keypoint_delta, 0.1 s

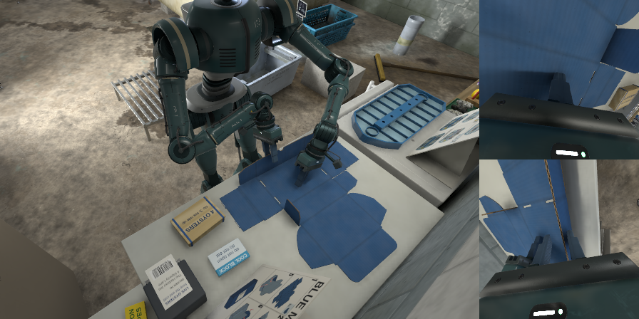R 146 729 625, 24 89 -38, -50 45 74, 31. L 250 786 554, -27 89 -36, -71 -44 -55, 0. Base. Camera 802, 3 77 64, 100 -4 0

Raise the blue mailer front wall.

R515504475499499501504497494 L498505502499502503499502503 B500500500
